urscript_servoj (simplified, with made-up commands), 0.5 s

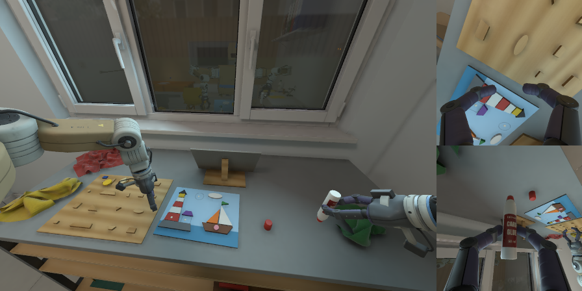R joints 110 65 -98 128 -49 -7 21, 443 -218 192, 51 48 -71, -68 73 0, 19, tips 0 -18 146, 0 18 146. L joints 109 46 -119 95 -71 10 1, 415 359 54, 0 -2 -100, 73 68 -1, 41, tips 0 30 130, 0 -28 130. Torso joints 413. Base. Head 14 31. Camera 117 22 544, 83 21 -52, 25 -97 0
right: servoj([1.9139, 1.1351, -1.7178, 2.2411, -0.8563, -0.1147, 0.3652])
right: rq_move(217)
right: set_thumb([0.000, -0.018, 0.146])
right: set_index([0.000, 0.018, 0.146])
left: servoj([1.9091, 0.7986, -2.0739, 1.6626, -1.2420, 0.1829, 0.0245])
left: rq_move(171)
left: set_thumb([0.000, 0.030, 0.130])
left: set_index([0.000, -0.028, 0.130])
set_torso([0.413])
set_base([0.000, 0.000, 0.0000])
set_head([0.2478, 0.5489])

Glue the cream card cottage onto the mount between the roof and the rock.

right: servoj([1.9141, 1.1342, -1.7179, 2.2408, -0.8570, -0.1152, 0.3659])
right: rq_move(248)
right: set_thumb([0.000, 0.004, 0.137])
right: set_index([0.000, -0.013, 0.130])
left: servoj([1.9308, 0.9226, -2.1936, 1.3511, -1.2353, 0.2639, -0.1197])
left: rq_move(172)
left: set_thumb([0.000, 0.029, 0.130])
left: set_index([0.000, -0.029, 0.130])
set_base([0.000, 0.000, -0.0003])
